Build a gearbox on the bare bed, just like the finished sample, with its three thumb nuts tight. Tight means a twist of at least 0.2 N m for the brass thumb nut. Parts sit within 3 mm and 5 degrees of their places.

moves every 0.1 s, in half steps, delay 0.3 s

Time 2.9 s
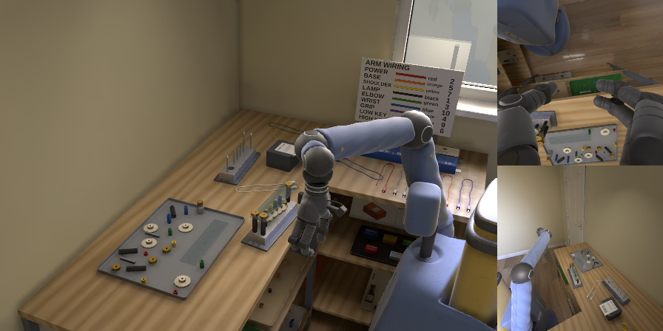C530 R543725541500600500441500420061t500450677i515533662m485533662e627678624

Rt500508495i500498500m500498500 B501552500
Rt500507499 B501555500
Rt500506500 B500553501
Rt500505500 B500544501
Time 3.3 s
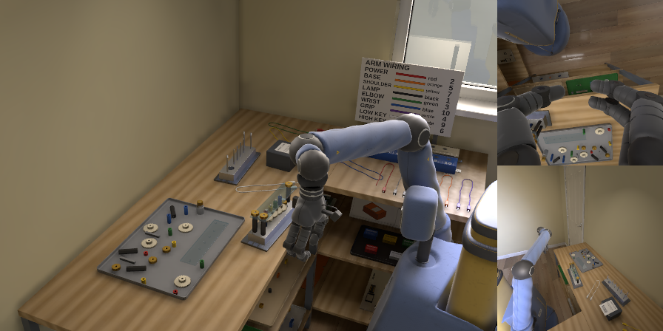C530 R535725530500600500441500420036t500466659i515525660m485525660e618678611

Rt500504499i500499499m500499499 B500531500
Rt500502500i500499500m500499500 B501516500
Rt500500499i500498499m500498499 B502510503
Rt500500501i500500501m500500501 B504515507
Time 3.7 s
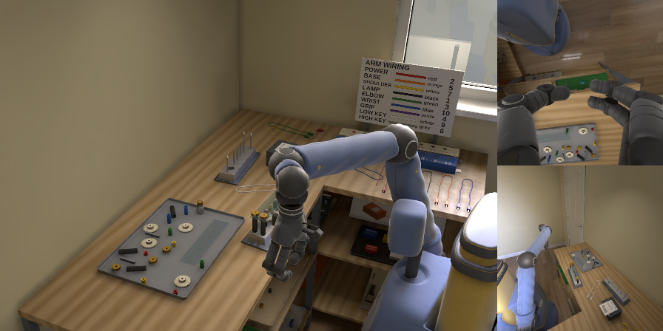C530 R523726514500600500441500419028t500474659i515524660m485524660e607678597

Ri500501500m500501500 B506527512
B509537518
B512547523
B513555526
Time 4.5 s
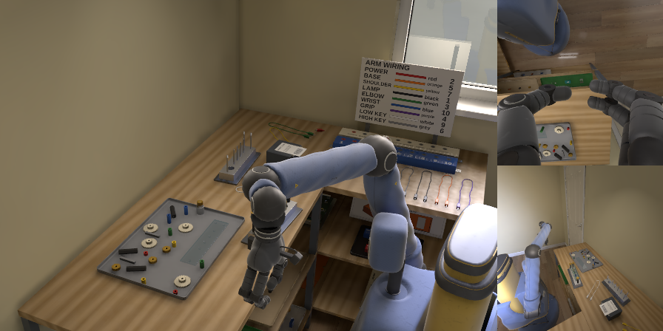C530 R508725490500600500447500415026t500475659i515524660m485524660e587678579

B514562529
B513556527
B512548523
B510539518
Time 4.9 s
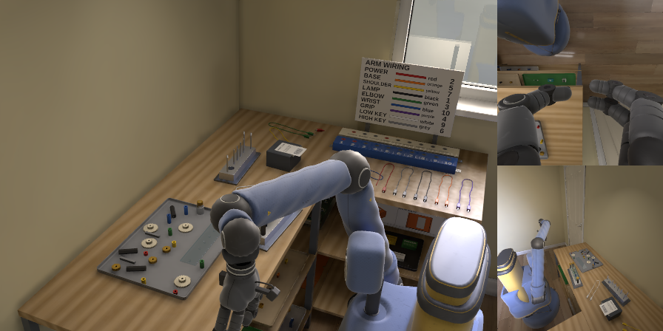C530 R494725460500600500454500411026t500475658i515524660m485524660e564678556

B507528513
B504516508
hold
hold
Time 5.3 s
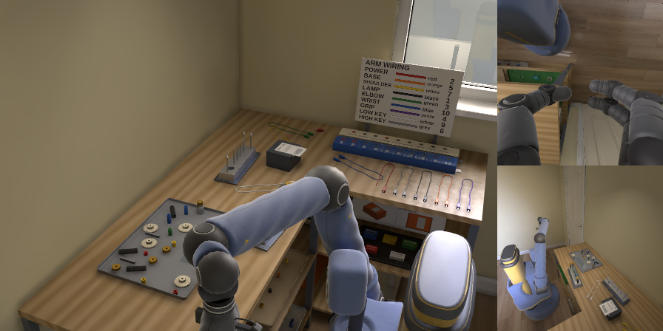C530 R484725435500600500461500408026t500475658i515524660m485524660e546678535

hold
hold
hold
hold
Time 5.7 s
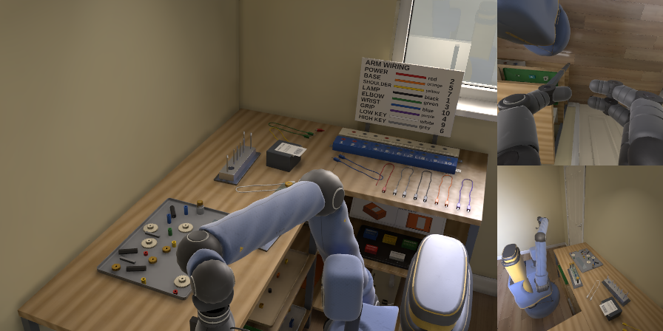C530 R484725433500600500462500408026t500475658i515524660m485524660e545678534

hold
R502496499
R502490499e498492501
R502482499e500482500
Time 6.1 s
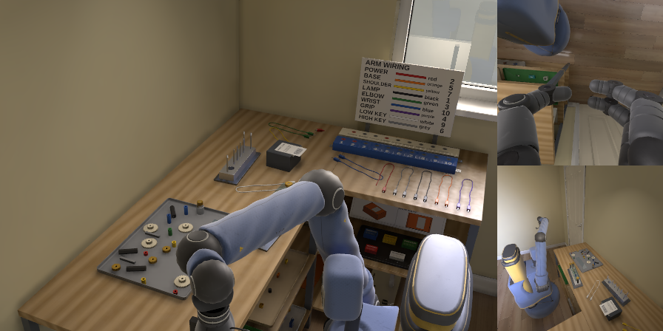C530 R483725432500600500462500408026t500475658i515524660m485524660e545678534

R502476499e502474499
R502470499e500470500
R502464499e498466501
R502458499e498462501
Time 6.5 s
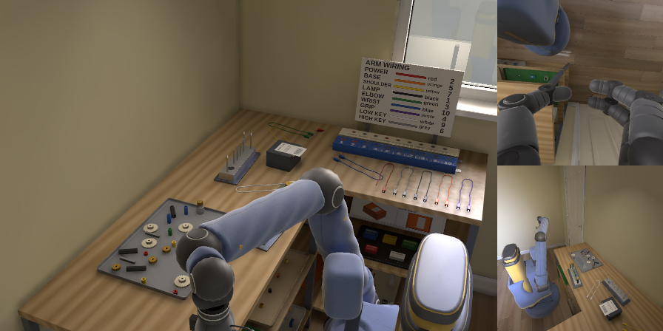C530 R483723432500600500462500408026t500475658i515524660m485524660e545675534

R502452499e495460504
R502446499e489460505
R502448499e493460504
R502456499e498458501
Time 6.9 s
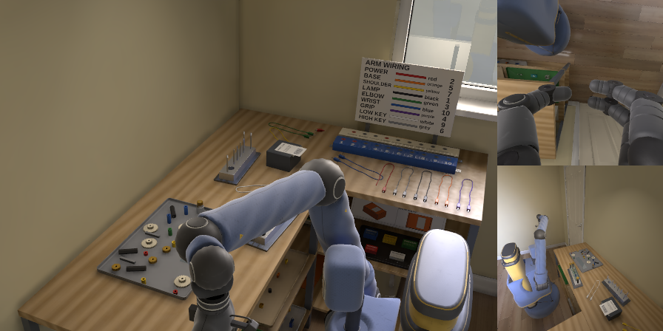C530 R483715433500600500462500408026t500475658i515524660m485524660e545667534

R504456499e500458500
R502456499e498458501
R502456499e498458501
R502456499e498458501
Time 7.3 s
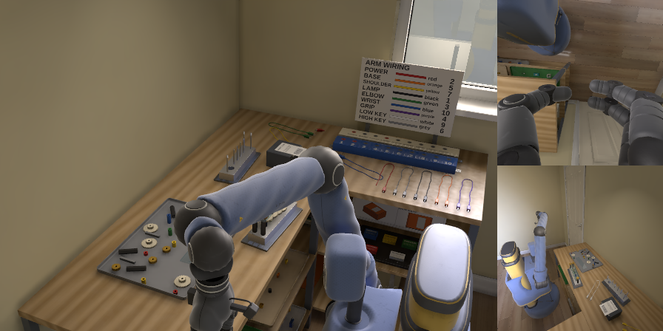C530 R483705433500600500462500408026t500475658i515524660m485524660e544659535

R502458499e500458500
R502460499e502458499
R502458499e500458500
R504456499e500458500
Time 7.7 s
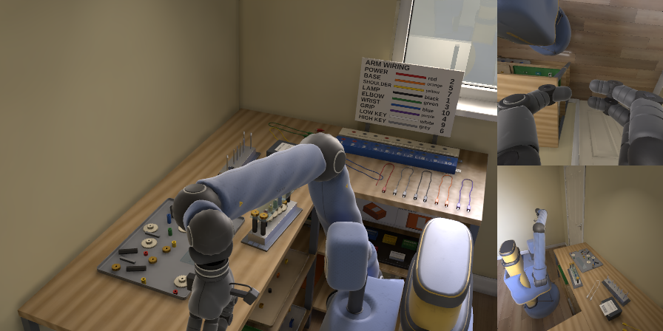C530 R483696432500600500462500408026t500475658i515524660m485524660e544650535

R502456499e500458500
R502454499e498458501
R502456499e498458501
R502458499e498458501
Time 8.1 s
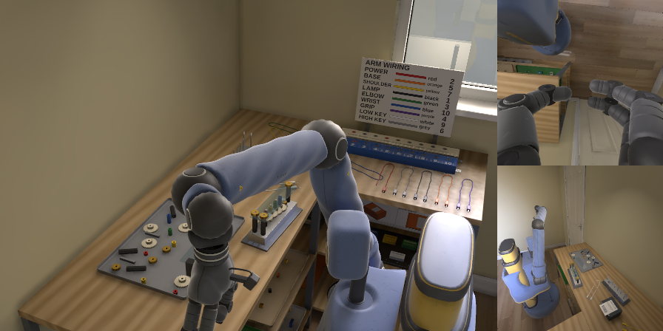C530 R483688432500600500462500408026t500475658i515524660m485524660e544643535

R502458499e500458500
R502456499e500458500
R504458499e500458500
R504454499e496458501
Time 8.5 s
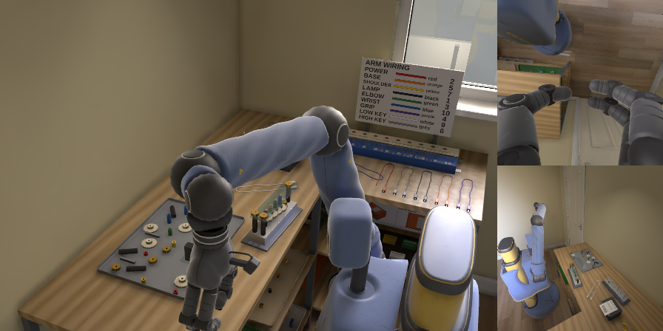C530 R483678432500600500462500408026t500475658i515524660m485524660e544632535

R502454499e498458501
R502456499e498458501
R502460499e500458500
R502456499e498458501
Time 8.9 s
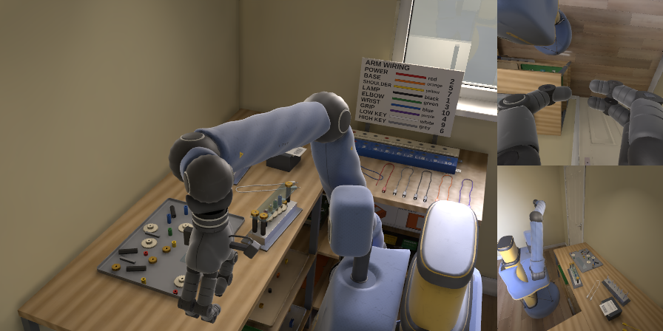C530 R484670432500600500462500408026t500475658i515524660m485524660e544625535

R502456499e498458501
R502454499e498458501
R502458499e500458500
R504456499e500458500
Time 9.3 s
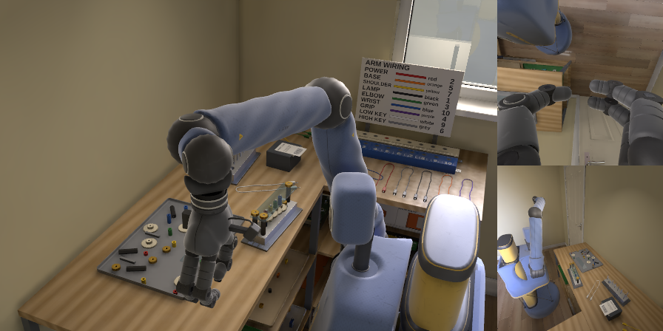C530 R483660432500600500462500408026t500475658i515524660m485524660e544614535

R504456499e498458501
R502456499e498458501
R502458499e500458500
R502456499e498458501
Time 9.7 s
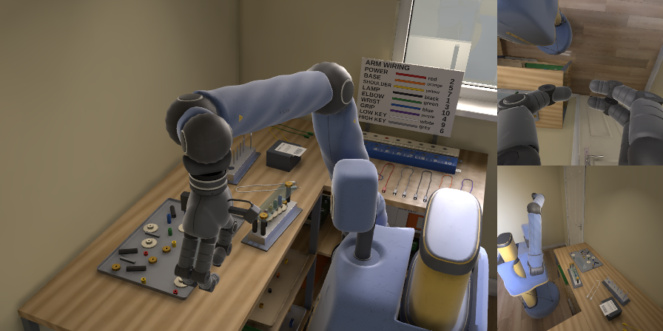C530 R483651432500600500462500408026t500475658i515524660m485524660e544605535

R504454499e498458501
R502456499e500458500
R502458501e500458500
R504456501e498458501
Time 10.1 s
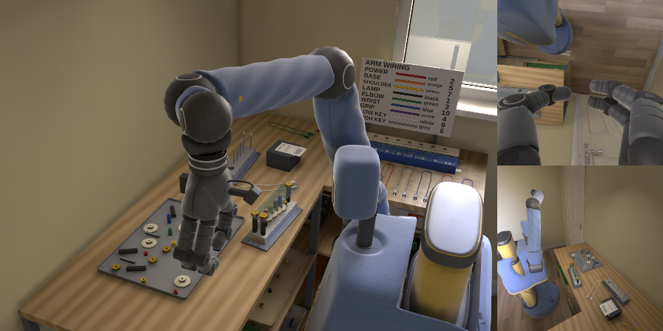C530 R483642432500600500462500408026t500475658i515524660m485524660e544596535

R504456499e500458500
R502458499e500458500
R502464499e503458497
R502470499e507458496
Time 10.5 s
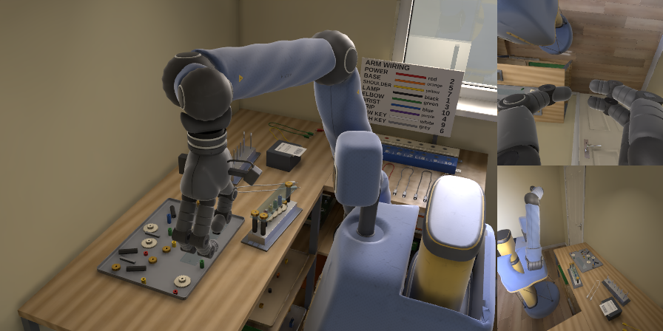C530 R484634433500600500462500408026t500475658i515524660m485524660e544587535

R503476497e505468496
R504482499e500482500
R502490499e496494501
hold
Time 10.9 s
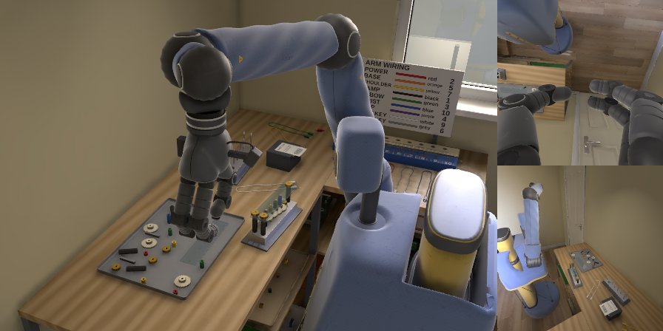C530 R483627433500600500462500408026t500475658i515524660m485524660e545579534

hold
hold
hold
R504494499
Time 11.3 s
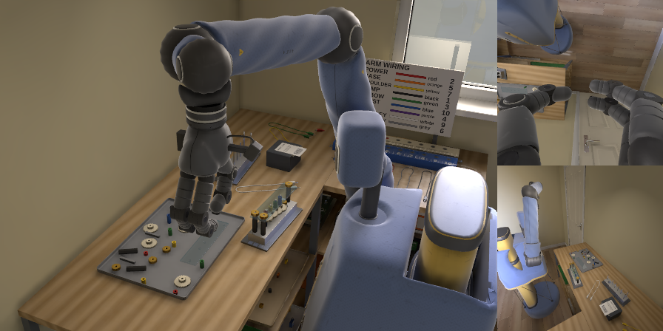C530 R483625432500600500462500408026t500475658i515524660m485524660e545578534

R502488499e498490501
R502482499e500482500
R504474499e500474500
R504470499e500470500
R502462499e498464501
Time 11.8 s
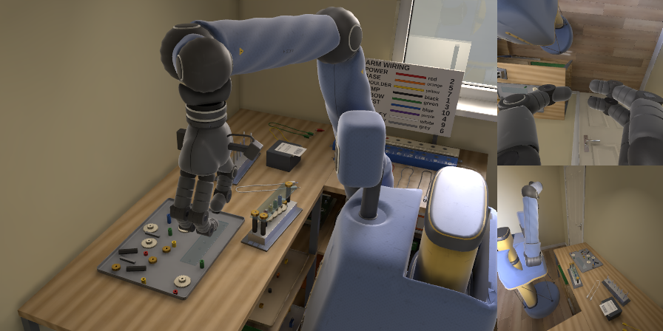C530 R483624432500600500462500408026t500475658i515524660m485524660e545578534

R502456499e496460501
R502450499e495458504
R504446499e491458505
R504446499e491458505
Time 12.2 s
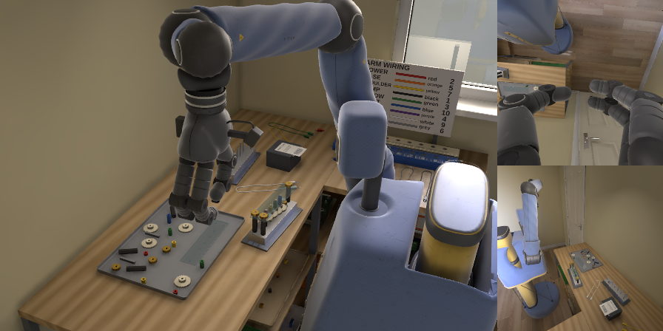C530 R483617432500600500462500408026t500475658i515524660m485524660e545569534

R504452499e497458503
R502458499e500458500
R502458499e500458500
R504456499e498458501
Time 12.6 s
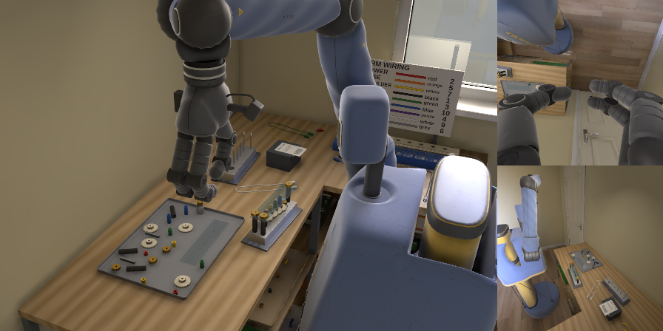C530 R483606432500600500462500408026t500475658i515524660m485524660e544560535

R504454501e498458501
R502454501e498458501
R502456499e498458501
R504456499e498458501
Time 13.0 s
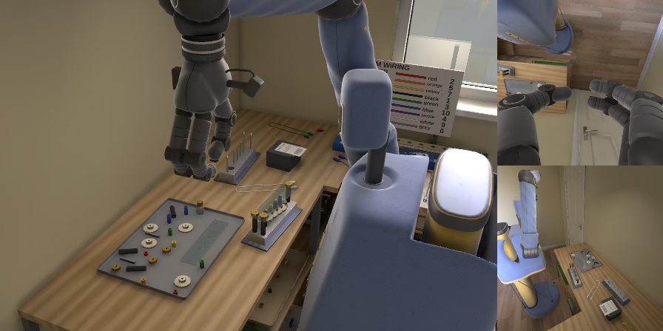C530 R483598432500600500462500408026t500475658i515524660m485524660e544551535

R504456499e498458501
R502458499e500458500
R502458499e500458500
R504454499e496458501
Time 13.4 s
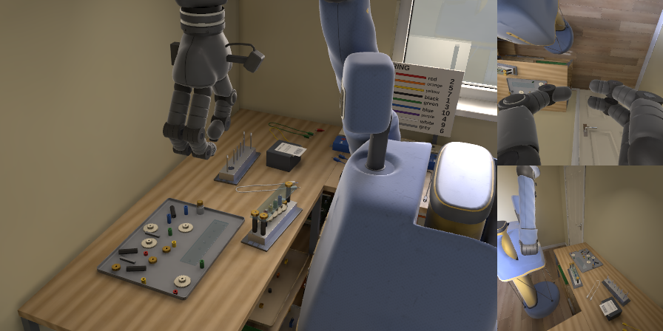C530 R483590433500600500462500408026t500475658i515524660m485524660e544545535

R504454499e498458501
R502456499e498458501
R504458499e500458500
R504458499e500458500
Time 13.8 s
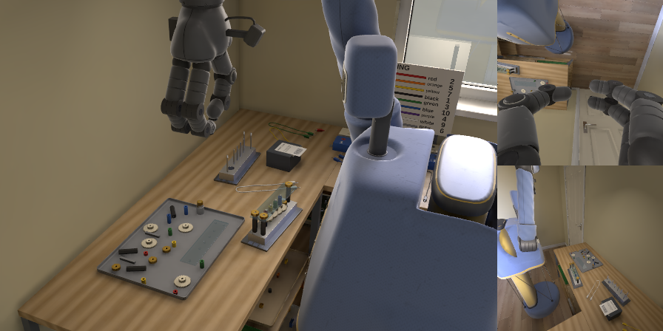C530 R483579433500600500462500408026t500475658i515524660m485524660e544533535

R504458499e500458500
R502454499e496458501
R502454499e496458501
R504456499e498458501
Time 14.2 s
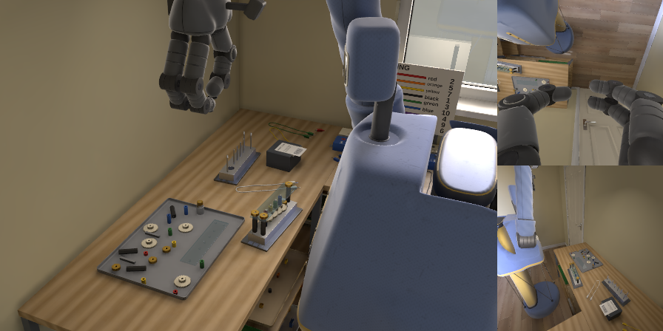C530 R483571433500600500462500408026t500475658i515524660m485524660e544525535

R504456499e498458501
R504456499e500458500
R504456499e498458501
R504458499e500458500
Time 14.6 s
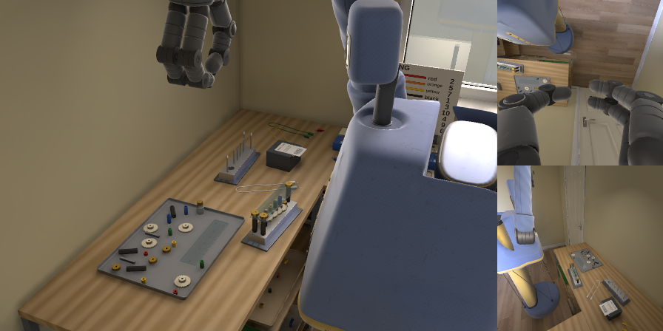C530 R483562433500600500462500408026t500475658i515524660m485524660e544516535

R502456499e498458501
R502456499e498458501
R504456499e498458501
R504456499e498458501
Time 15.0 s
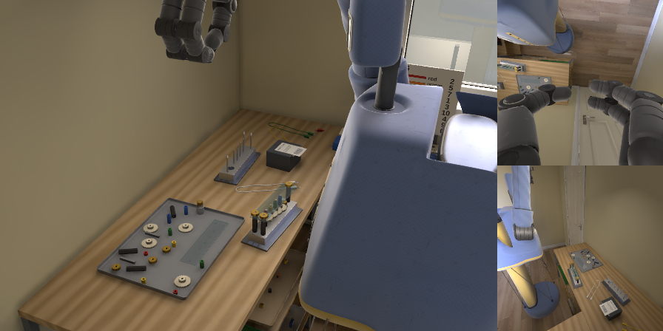C530 R483553432500600500462500408026t500475658i515524660m485524660e544507535

R504456499e500458500
R504456499e498458501
R504456499e498458501
R502456499e498458501
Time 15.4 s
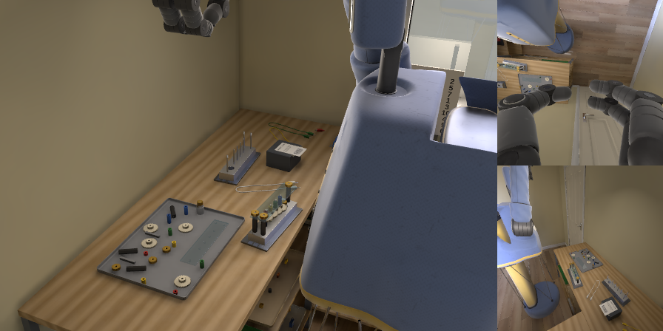C530 R483545432500600500462500408026t500475658i515524660m485524660e544500535

R502456499e498458501
R504456499e498458501
R504460499e502458499
R504466499e505458496
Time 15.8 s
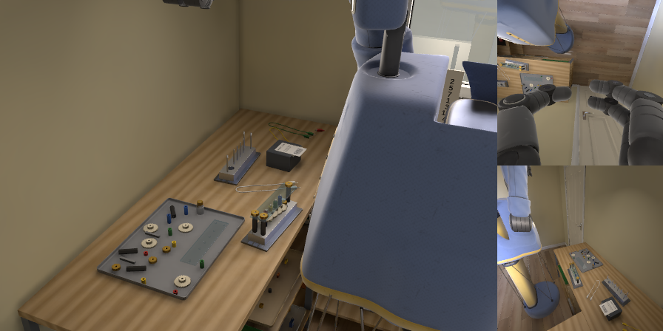C530 R483536432500600500462500408026t500475658i515524660m485524660e544491535

R504472499e507462496
R504478499e503472497
R504486499e498486501
hold
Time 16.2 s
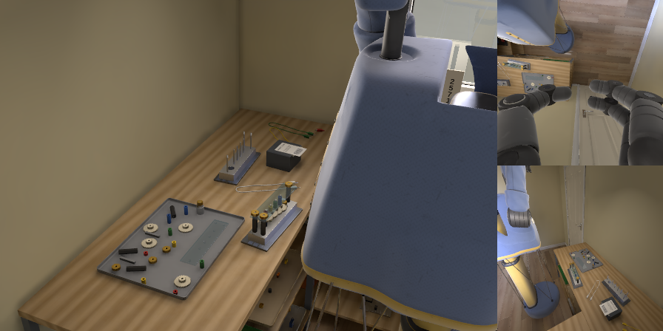C530 R483527433500600500462500408026t500475658i515524660m485524660e545480534

hold
hold
hold
R502496501499504498500
